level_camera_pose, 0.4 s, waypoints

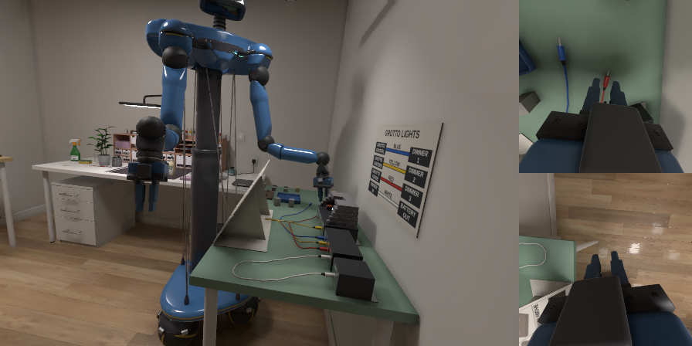R -296 244 616, 6 95 -32, -99 3 -12, 22. L 376 358 1205, 18 98 6, 83 -12 -55, 22. Base. Camera 422, 2 20 98, 100 -8 0
R426561404506595468401503488022 L594590551518598506583488445022 B500500500

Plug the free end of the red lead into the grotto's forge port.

L595592551519598505583487445022
